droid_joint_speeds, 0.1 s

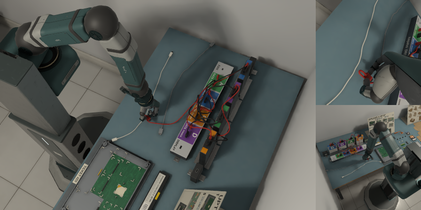R joints 80 54 121 -6 -63, 102 -381 35, -55 2 -84, 78 -35 -52, 5, tips 18 33 106, 18 61 107, 7 43 69. Torso joints 768. Base. Camera -392 -795 1431, 37 26 -89, 45 -89 -7

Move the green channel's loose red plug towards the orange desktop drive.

[-0.04, 0.08, -0.37, 0.78, -0.42, 1.00, 0.000, 0.000, 0.000, 0.000, 0.000, 0.000, 0.000, 0.000, 0.000, 0.000, 0.000, 0.000, 0.00]
